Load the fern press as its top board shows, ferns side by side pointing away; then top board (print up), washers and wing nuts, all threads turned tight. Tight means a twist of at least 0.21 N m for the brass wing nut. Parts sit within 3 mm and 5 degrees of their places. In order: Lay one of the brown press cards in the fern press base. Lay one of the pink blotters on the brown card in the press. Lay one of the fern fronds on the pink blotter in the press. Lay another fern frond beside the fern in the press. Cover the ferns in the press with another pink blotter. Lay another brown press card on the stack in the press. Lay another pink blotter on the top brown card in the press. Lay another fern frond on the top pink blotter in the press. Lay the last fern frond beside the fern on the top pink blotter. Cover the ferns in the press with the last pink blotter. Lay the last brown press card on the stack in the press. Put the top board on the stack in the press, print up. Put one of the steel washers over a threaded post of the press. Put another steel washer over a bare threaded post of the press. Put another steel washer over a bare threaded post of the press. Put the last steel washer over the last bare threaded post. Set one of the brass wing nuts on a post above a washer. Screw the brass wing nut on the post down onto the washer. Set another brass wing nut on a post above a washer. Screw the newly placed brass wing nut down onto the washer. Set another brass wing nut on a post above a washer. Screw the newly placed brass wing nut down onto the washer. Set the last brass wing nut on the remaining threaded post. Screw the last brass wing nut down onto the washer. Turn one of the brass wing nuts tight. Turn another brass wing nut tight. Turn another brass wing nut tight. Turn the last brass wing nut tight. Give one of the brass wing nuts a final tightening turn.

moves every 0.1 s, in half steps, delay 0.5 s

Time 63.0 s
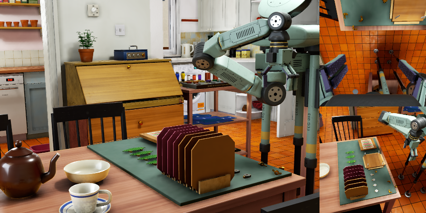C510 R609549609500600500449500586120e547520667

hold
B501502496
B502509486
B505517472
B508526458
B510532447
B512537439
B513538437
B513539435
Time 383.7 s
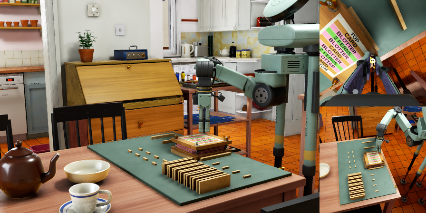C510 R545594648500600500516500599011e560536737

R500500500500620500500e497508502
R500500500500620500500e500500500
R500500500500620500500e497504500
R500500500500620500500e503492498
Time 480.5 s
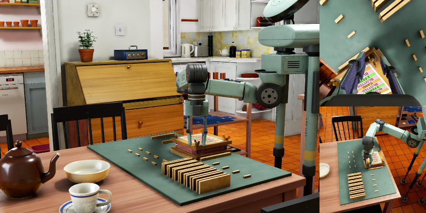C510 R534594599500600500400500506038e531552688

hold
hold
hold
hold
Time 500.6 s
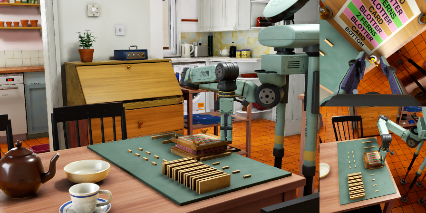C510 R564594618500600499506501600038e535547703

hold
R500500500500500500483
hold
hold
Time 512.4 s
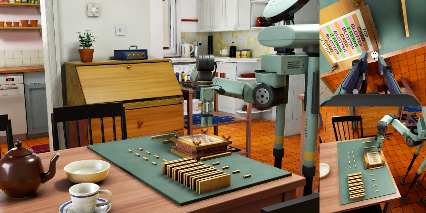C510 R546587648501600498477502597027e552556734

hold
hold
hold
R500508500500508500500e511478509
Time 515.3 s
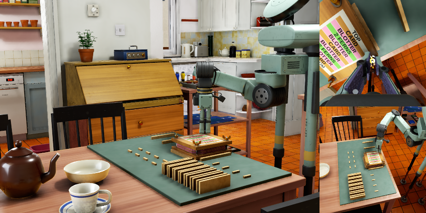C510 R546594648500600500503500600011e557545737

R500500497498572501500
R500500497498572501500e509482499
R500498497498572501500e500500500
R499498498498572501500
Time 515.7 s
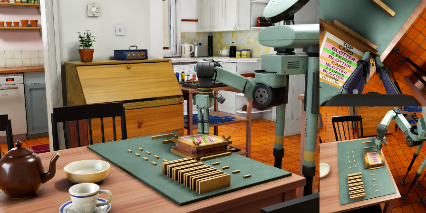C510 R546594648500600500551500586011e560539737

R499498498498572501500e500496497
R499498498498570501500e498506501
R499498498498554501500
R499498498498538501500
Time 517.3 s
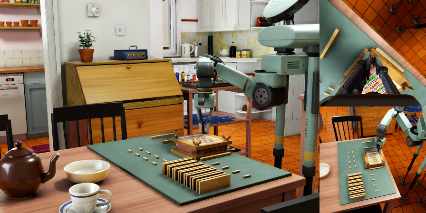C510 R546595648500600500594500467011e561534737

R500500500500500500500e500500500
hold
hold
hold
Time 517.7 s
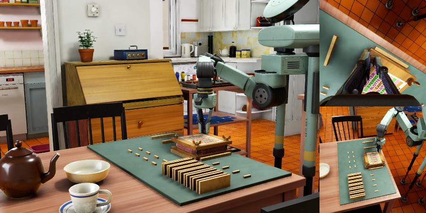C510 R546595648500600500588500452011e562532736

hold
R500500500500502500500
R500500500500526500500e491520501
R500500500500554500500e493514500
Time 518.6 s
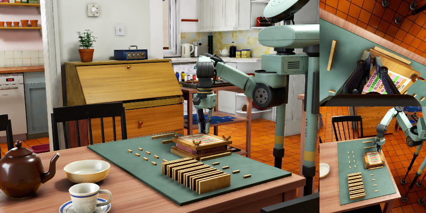C510 R546595648500600500580500440011e562533736

hold
hold
R502500499500498500518
hold
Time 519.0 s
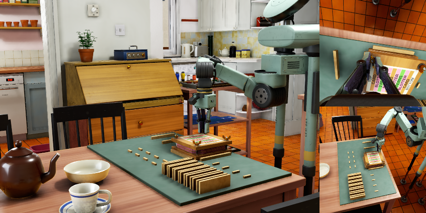C510 R546595648501600500573499431012e561535737

hold
hold
hold
hold
hold
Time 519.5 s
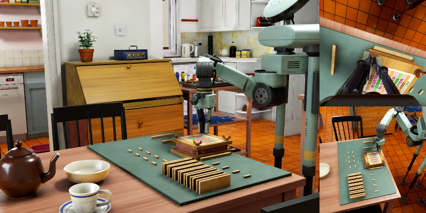C510 R546595648501600500575500434013e561534737

hold
R500482500
R496468498500498500500
R472466485500482500500
R445478467500462500500
R414488450500440500500
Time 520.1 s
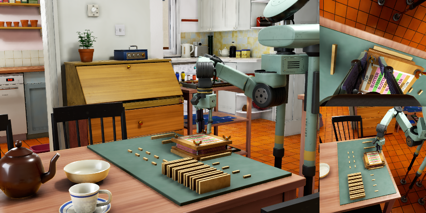C510 R546595647501600500575500434030e561534736

R396494439501426502500
R384496432500420503500
R392498437500426503500
R431498461500452503500
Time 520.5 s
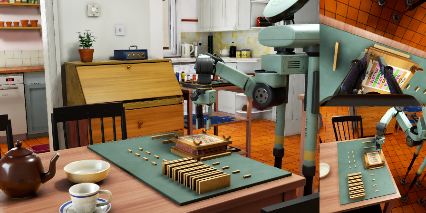C510 R544590646501600500578500438030e561532735

R474500484
hold
hold
hold
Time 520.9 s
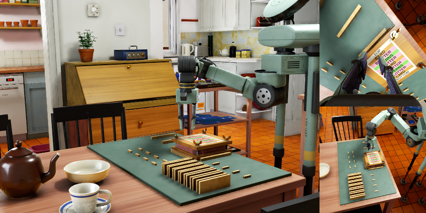C510 R524588635501600500598499481030e547537721

R500500500500500500500
R500504500500504500500
R500512497500510500500
R500518497500512500500
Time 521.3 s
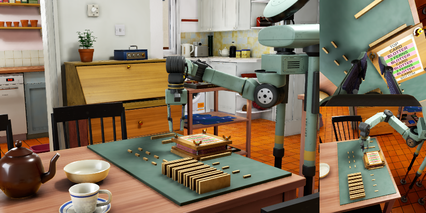C510 R516588629500600500600500502030e542539715

R500520497500512500500
R500522497500508500500
R502524499
R500518500
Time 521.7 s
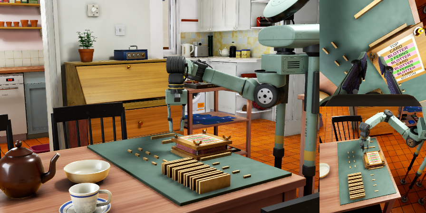C510 R516588629500600500600500500030e542539715

R500510500
R500502500
hold
hold
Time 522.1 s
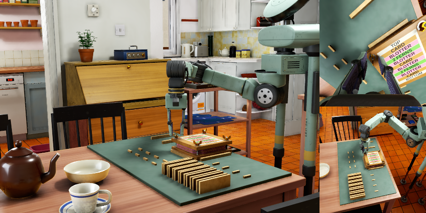C510 R516593629500600500600500493030e542540715

hold
R500500500500500500470
hold
hold
hold
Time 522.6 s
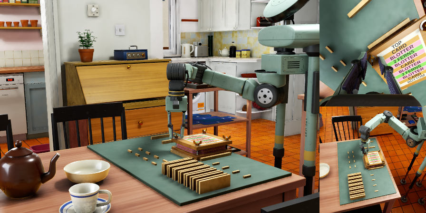C510 R516594629500600500600500493030e542542715

hold
hold
hold
hold
R500500500500506500500
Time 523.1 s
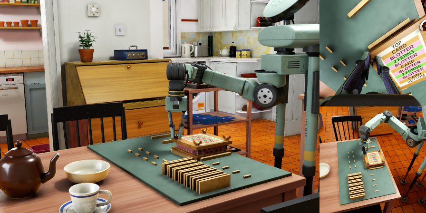C510 R516594629500600500600500493013e542542715

R500500500500528500500
R500500500500556500500
R499500498500572500500
R500500500500574500500
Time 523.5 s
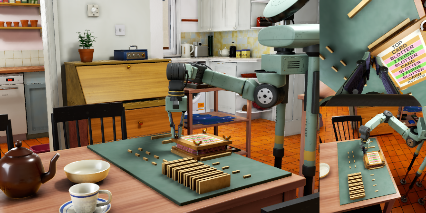C510 R516595629500600500600500493012e542542715

R500500500498574501500
R500500500500492500500
hold
hold
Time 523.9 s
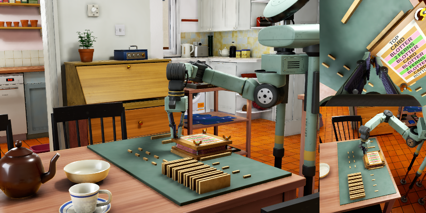C510 R516595629500600501595500468011e542540715

hold
hold
R499500498501502502518
hold
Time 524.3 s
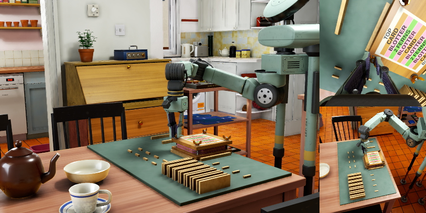C510 R516595629502600500589499454012e543538715

hold
hold
R501500502
hold
hold
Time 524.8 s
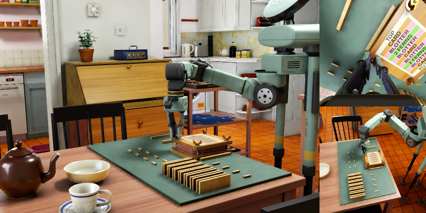C510 R516595629501600501589499455013e543539715

hold
R500484500
R500470497500496500500
R506466488500482500500
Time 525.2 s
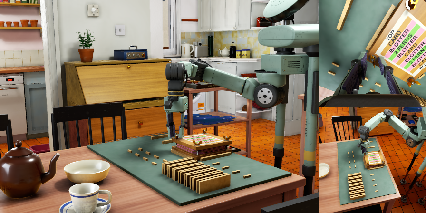C510 R516595629501600501589500455030e543538714

R514478478499462498500
R521488463498436501500
R527494454498416501500
R532498448500406500500
R533498445500406500500
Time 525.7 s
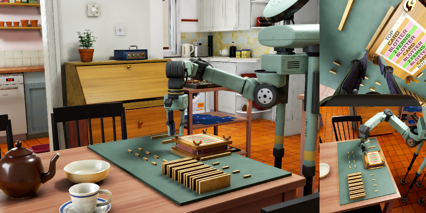C510 R516592629500600501590500455030e543537714

R533500445500406500500
R531498447498404501500
R531498447498402501500
R532498448500404500500e486502452
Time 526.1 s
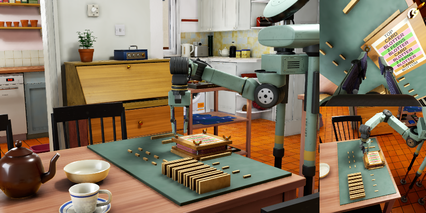C510 R520588622500600500600500495030e540538710

R533500445500404500500e490490451
R529498450500412500500e492492454
R519500467500442500500
hold
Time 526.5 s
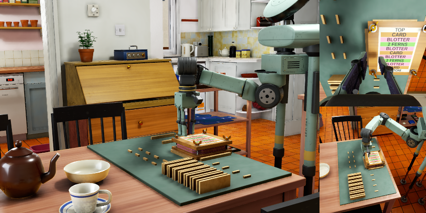C510 R526588613500600500586500552030e536542700

hold
hold
hold
R501508502500508500500
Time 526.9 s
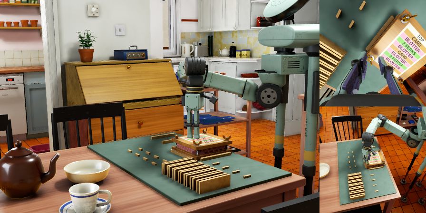C510 R533588601500600500528500596030e533541690

R502516503500516500500
R502522503500516500500
R501522502500514500500
R500522500
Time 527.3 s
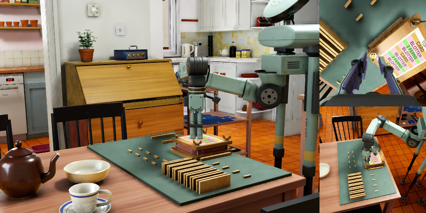C510 R534588599500600500517500599030e533542688

R500522500
R500514500
hold
R500500500
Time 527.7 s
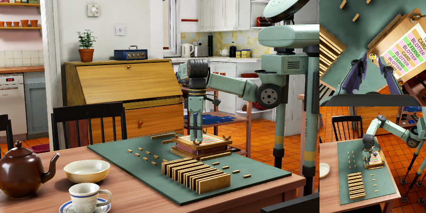C510 R534590599500600500525500597030e533542689

hold
R500500500500500500470
hold
hold
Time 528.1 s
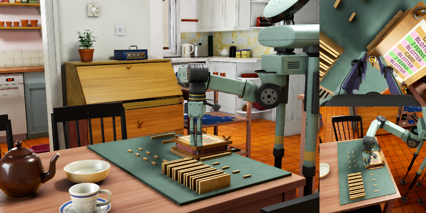C510 R534594599500600500528500596030e532544689

hold
hold
hold
hold
hold
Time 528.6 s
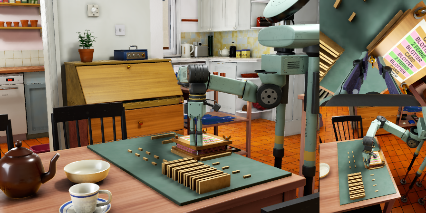C510 R534594599500600500528500596024e532544689

R500500500500504500500
R500500500500528500500
R500500500500556500500
R500500500498572501500
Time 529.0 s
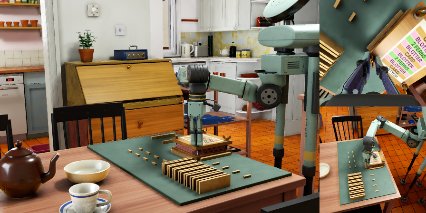C510 R534594599500600500528500596012e532544689

R502500499497572500500
R500500500500488500500
hold
hold
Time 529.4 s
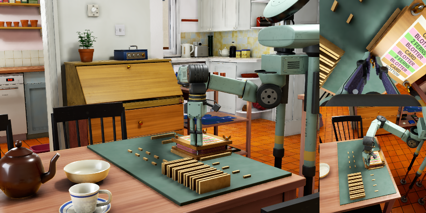C510 R534594599500600500540500592011e533543689

hold
hold
R500500500500528500500
R500500500500558500500
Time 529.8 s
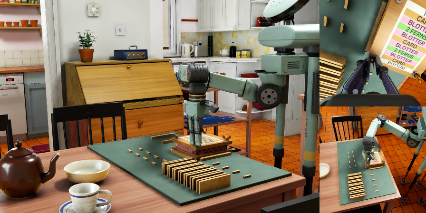C510 R534594599500600501554500584012e533541689

R500500500500574500500
R502500499500574500500
R500500500500482500500
hold
hold
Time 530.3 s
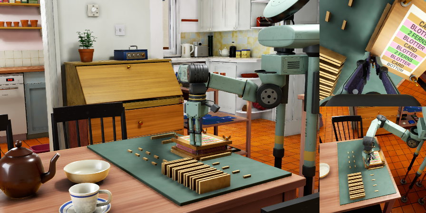C510 R534594599500600501557500582011e533541689

hold
hold
R500500500500500500512
hold
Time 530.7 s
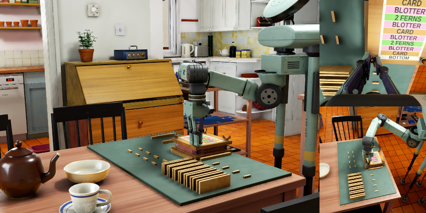C510 R534594599500600502578499562012e534539689

hold
hold
hold
hold
R500500500500494500515
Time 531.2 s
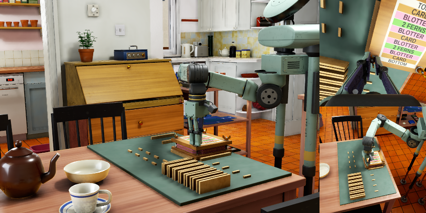C510 R534594599500600501570499571011e533540689

R500500500498476501500
R500500500497466500500
R500500503497476500500
R498500501
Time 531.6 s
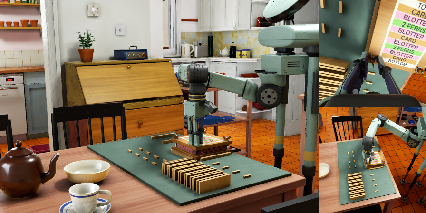C510 R534594599500600501570499571023e533540689

hold
hold
hold
hold
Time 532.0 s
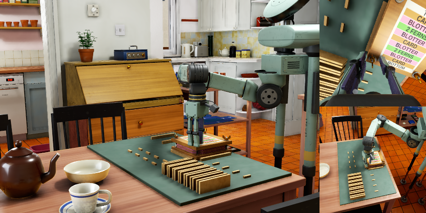C510 R534594599500600500558500581038e533541689

R500500500500500500483
hold
hold
hold
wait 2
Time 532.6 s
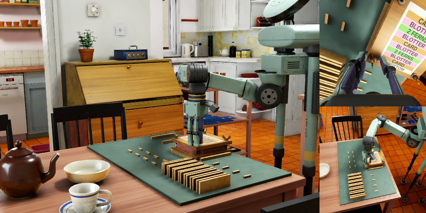C510 R534594599500600500557500582038e533542690

R500500500500510500479
R502500499500534500500
R502500499500558500500
R501500502500570500500
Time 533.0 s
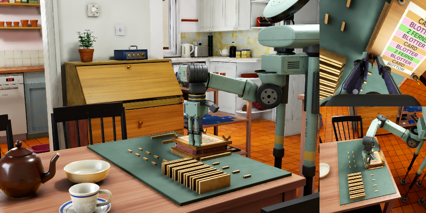C510 R534594599500600500557500582021e533542690

R501500502500574500500
R501500502500574500500
R503500500500568500500
R500500500500478500500
